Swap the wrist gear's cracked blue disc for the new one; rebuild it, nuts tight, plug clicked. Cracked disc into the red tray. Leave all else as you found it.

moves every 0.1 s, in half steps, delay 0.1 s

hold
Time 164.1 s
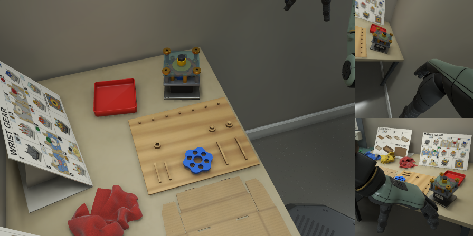C551 R607681514500600500415500553115t519487648i527625649m505626650r484626645e631682439

B496500500
B487500500
B481500500
B485500500
hold
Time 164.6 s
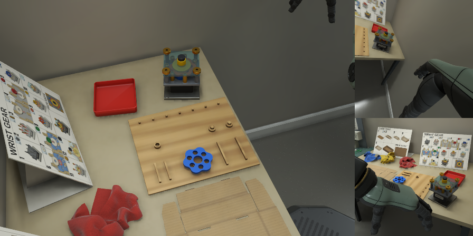C551 R612681511500600500415500553115t519487648i527625649m505626650r484626645e635682437

hold
hold
hold
hold
hold
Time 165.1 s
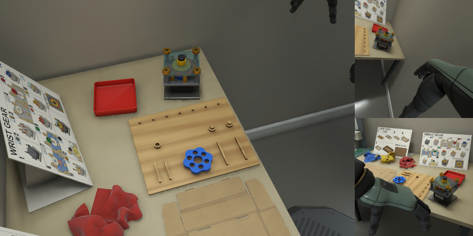C551 R612682511500600500415500553115t519487648i527625649m505626650r484626645e636682436

R498492499e500490500
R496476502e500476500
R497462501e499462502
R501458498e500458500
R501464498e499462497
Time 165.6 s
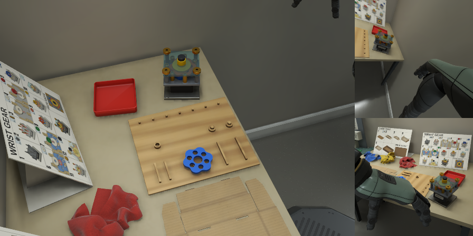C551 R612675511500600500415500553115t519487648i527625649m505626650r484626645e636677436

R500480500e499478497
hold
hold
hold
hold
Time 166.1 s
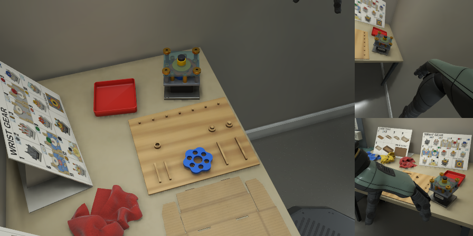C551 R612672511500600500415500553115t519487648i527625649m505626650r484626645e636672436

hold
R500500500
Ri501500500m501500500r500488501
Ri502500500m502500500r500451492
Ri503500500m502500500r502430465
Rm502500500r503440438
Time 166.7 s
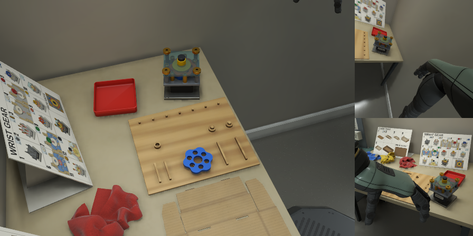C551 R612672511500600500415500553115t519487648i528625649m506626650r484607646e636672436

Rr504472445
hold
Rr500500491
Ri500499500
R478502493500502500500t500504501i500494501m500496500
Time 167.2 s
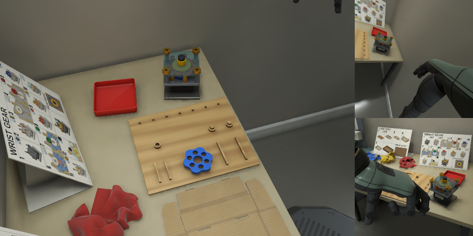C551 R612672511500600500415500553115t519487647i530625649m508626650r487548581e636672436

R445508487500508500500t500507501i500491501m500493500
R424510481500510500500t500510501i500489500m500490500
R418510480500510500500t500510500i500489500m500489500
R420510481500512500500t500510500i500490500m500489500
R422510482500512500500t500510500i500490500m500489500
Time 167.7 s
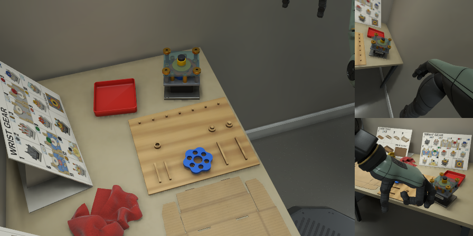C551 R598673508500600500419500558096t520498649i530611650m508615650r487548580e629675432

R423510480502510501500t500511500i500489500m500489500
R422510482502510501500t500511500i501489500m500489500
R420512481500510500500t500511500i501489500m500489500
R420510481500510500500t500510500i500489500m500489500
R422510482502510501500t500510500i500489500m500489500
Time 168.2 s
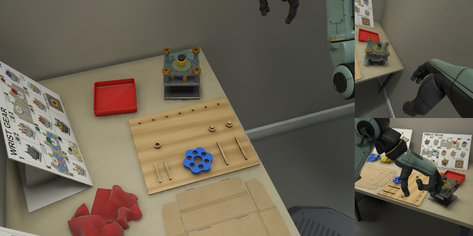C551 R576677503501600499425501567063t520514649i531595650m508598650r487548580e618677426

R423510480502510501500t500509500i500495500m500490500
R423510480502512501500t500509500i500496500m500495500
R423510480502512501500t500503500m500496500
R420512481499510502500t500503500
R420510481499510502500t500503499i500497499m500497499r500500499
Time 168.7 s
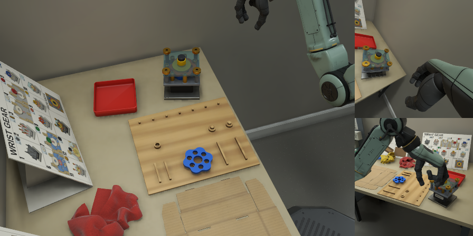C551 R554679498501600500433500575038t520527649i531584650m508585650r487548580e608678421

R422510482502510501500t501511498i499494499m500494499r500500497
R422510482502510501500t500501500i500501500m500501500r500500499
R423510480500510500500r500500501
R422510482502512501500
R422510482502512501500i500501500m500501500
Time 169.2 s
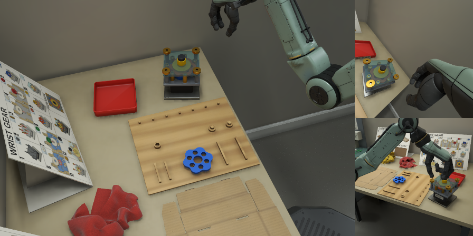C551 R532682493501600499441501581033t520531648i531583650m508583650r487548579e597676418

R420510481502510501500
R421510479502510501500
R423508480502510501500
R426510482500510500500
R432508484499510502500
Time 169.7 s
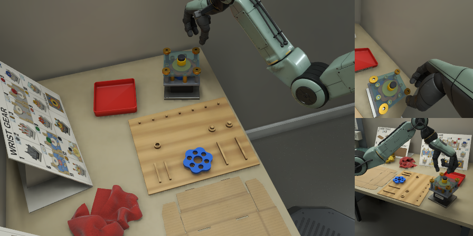C551 R510685487501600500450500587035t520529649i531584650m508584650r487548580e586671416

R449506487501506503500
R471504494502504501500
R488500497
hold
hold
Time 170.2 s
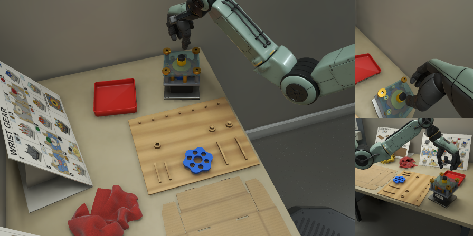C551 R498687485500600500455500590035t520529649i531584650m508584650r487548580e578667415

R504504498
R519516481
R538530462500498500500
R545534455
R544536456
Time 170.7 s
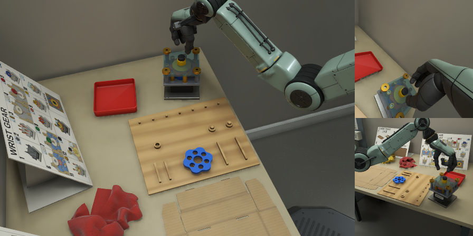C551 R502691481500600500455500589035t520529649i531584650m508584650r487548580e583672411

R534538467
R523538479
R512528489
R506516494
hold
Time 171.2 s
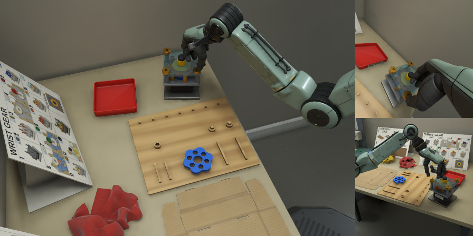C551 R510700472500600500455500589035t520529649i531584650m508584650r487548580e592679404

R501502498
hold
hold
hold
R502518501
R502536501
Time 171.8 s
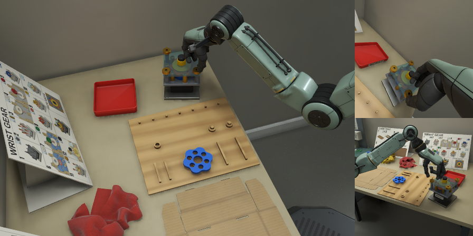C551 R510701472500600500455500589035t520529649i531584650m508584650r487548580e593679403

R502534501
R502522501
R500510500
hold
hold
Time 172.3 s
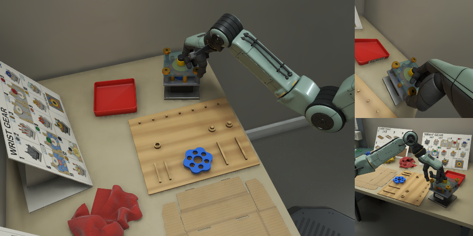C551 R511707472500600500455500589035t520529649i530583650m508584650r487548580e595680402

Rt500503500i500498500m500497500
Rt500505500i500496500m500496500
Rm500496500
Rt500499500i500496500m500496500
Rt500499500i500496500m500496500
Ri500496500m500496500
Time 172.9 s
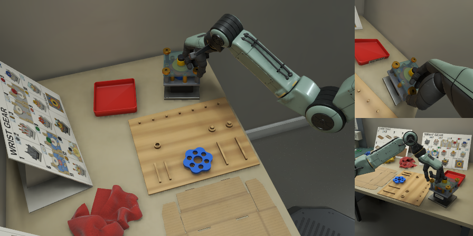C551 R511707472500600500455500589029t520530649i531580650m508579650r487548580e595681402

Ri500495500m500496500
Ri500495500m500496500
Ri500495500m500496500
Ri500495500m500496500
Ri500495500m500495500
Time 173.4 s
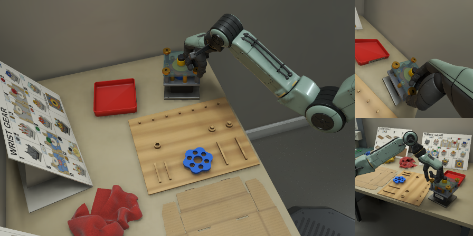C551 R511707472500600500455500589024t519530649i531574650m508573650r487548580e595681402

Ri500494500m500501500
R501504498500484500500i500494500
R501504498498456499500i500494500
R501504498498440499500t500508499i499497499m500496499r500500499
R503506499498436499500t501518496i498493497m500491497r500500497
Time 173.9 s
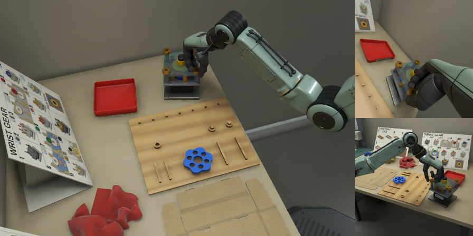C551 R510707472500600500437500577022t520529649i531568651m508573650r487548580e596681403

R503506499500434500500t502527492i497489494m500488495r500500496
R502504501500432500500t501527491i498487494m499489495
R502504501498432499500t500527491i498485494m499489495r500500496
R501504503497430501500t498526492
R501504503497428501500r500500497
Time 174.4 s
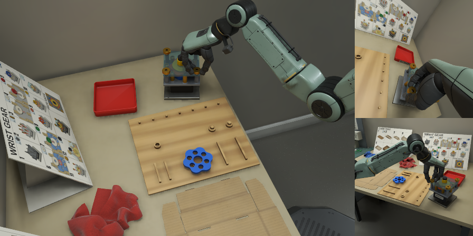C551 R511707472500600501403500525016t522533648i532568650m507569649r487548575e598679410

R501504503498428499500r500501497
R501504506500442500500
R501504506500472500500t498526492i496486495r500501497
hold
Rm500490496r500501497
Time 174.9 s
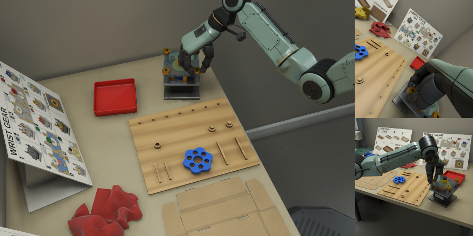C551 R511707472500600500402500479016t522533649i532569650m508569649r487550570e594673421

hold
Rt498523493i497486495m500491496
R501502506500500500500t499511498i499494498m500495498r500500501
Rt500499500i499500500m499500500
R501504506500498500500i500501500
